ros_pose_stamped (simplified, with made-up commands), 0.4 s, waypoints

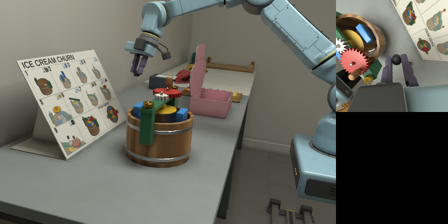R 705 54 233, 14 35 -93, 93 -36 1, 18. Base. Camera 320 1040 407, 26 -92 -28, -95 -29 7
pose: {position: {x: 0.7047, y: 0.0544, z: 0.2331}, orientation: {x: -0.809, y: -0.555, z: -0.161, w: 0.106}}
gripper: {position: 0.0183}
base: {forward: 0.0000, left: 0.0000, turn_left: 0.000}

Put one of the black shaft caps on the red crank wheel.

pose: {position: {x: 0.6113, y: 0.0899, z: 0.2489}, orientation: {x: -0.785, y: -0.590, z: -0.152, w: 0.114}}
gripper: {position: 0.0087}
base: {forward: 0.0000, left: 0.0002, turn_left: 0.000}
